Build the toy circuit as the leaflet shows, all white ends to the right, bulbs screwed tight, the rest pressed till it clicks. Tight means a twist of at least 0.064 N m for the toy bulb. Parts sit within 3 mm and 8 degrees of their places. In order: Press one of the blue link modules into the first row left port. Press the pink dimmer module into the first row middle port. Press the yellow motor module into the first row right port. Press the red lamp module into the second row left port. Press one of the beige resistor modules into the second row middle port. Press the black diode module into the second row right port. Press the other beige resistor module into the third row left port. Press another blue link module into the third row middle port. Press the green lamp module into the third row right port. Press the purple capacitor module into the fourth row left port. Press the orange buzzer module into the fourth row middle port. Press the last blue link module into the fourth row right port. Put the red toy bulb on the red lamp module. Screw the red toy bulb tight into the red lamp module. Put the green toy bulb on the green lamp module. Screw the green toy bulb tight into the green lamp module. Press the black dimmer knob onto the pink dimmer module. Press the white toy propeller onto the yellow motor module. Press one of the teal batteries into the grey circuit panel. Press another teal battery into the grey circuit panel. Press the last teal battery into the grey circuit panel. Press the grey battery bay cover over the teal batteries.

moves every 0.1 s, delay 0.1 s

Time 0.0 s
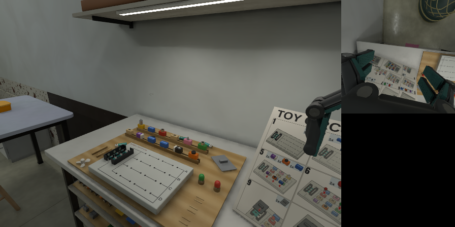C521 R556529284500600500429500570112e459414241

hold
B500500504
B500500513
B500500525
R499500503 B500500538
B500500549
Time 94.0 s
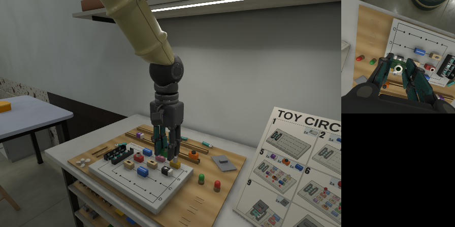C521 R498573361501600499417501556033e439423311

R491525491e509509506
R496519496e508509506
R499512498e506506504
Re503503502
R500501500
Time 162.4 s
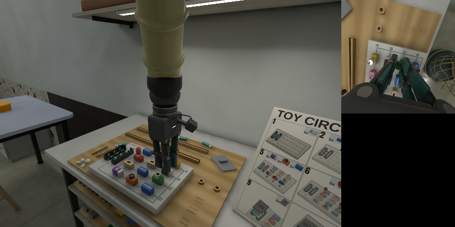C521 R498577355501600500444501417016e491432274

R488502499500480500500
R492503499499489500500
R496502499500495501500
hold
R500500500500500500500
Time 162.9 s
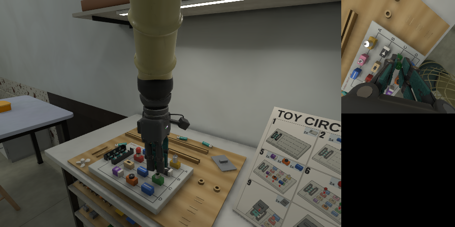C521 R493578354501600500469500405016e495435270

hold
hold
hold
R500500499
hold
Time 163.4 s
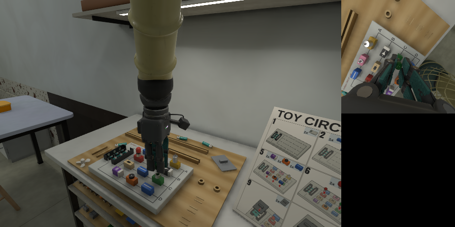C521 R493578354501600500469500405016e495435270

hold
hold
R499501500
R500504501
R500505501
R499505500
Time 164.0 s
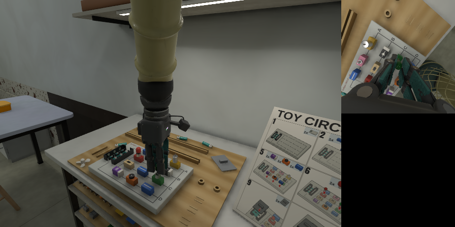C521 R494580355501600500469500405016e495435271

R499504499
R499506499500504500500
R500506500500525500500
R500506500500547500500
R499501500500556500500
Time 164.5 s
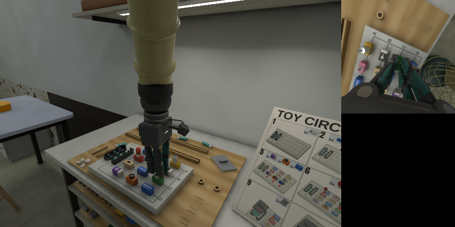C521 R494581355501600500446500416015e492434274

R500501500500558500500e467485529
R501501500500558500500
R501501500499558500500
R501501500499559500500
R501501500499559499500
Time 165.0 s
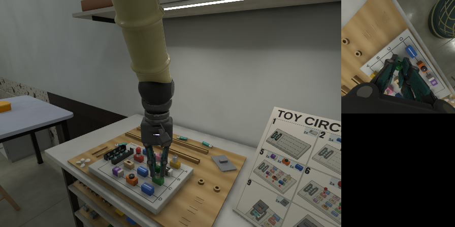C521 R494581355500600499401500510014e473425289

R501501500500559499500
R501501500500558499500
R501501499499558499500e467499527
R501501499499558499500
R501501499500558499500
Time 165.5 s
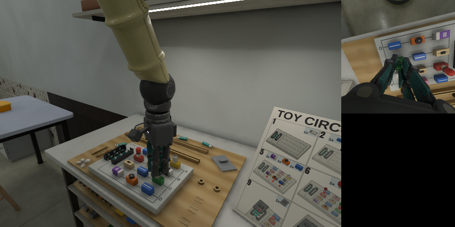C521 R494581355499600499466501594014e455423302

R501501499500559499500
R501501499499559500500
R500501499499558500500
R500501499499558499500
R500501499499558499500
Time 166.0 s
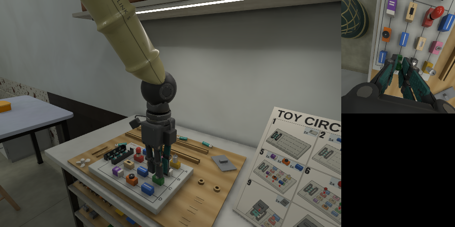C521 R494581355498600500569501572014e436426315

R499501499499558499500
R499501499499558499500
R499501499500559499500
R499501500500559499500
R498501501499558499500
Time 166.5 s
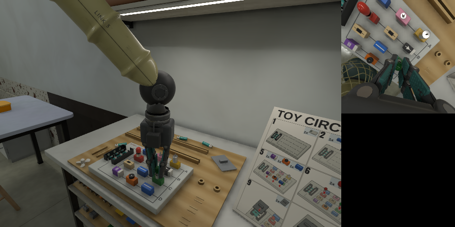C521 R493581354499600501595501470014e416435329

R498501501499554500500
R499501501499534500500
hold
hold
hold
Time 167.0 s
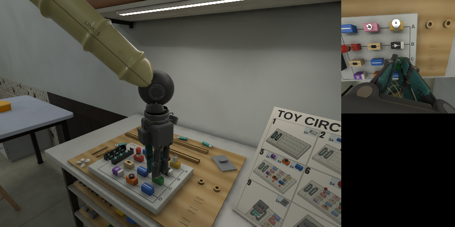C521 R493581355500600500559500419014e404445337

R499501500500499500507
hold
R500500499
R500499499
R500499499500487500500
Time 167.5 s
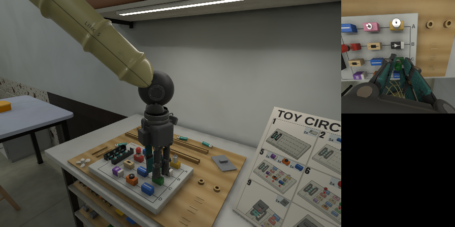C521 R493582355500600500559500419021e404445337

R500500500500464500500
R501500499500447500500
R501499499500442500500
R500499500500442500500
R500499500500442500500
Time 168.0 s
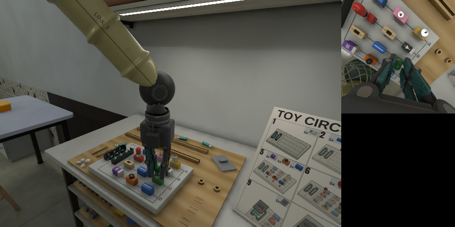C521 R494582354500600500599500487021e415436330

R500499500500442500500
R501499500500442500500
R500499501500442500500
R500499501500443501500
R500500500500443501500
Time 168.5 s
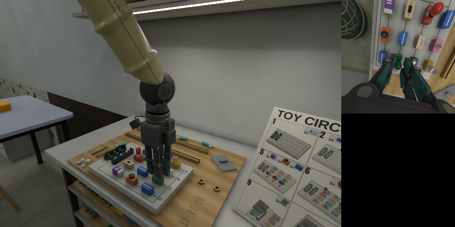C521 R494582355500600499555501583021e434426317

R500500500500442500500
R499500500500442500500
R498499501500442500500
R499499500500443500500
R500499500500443500500
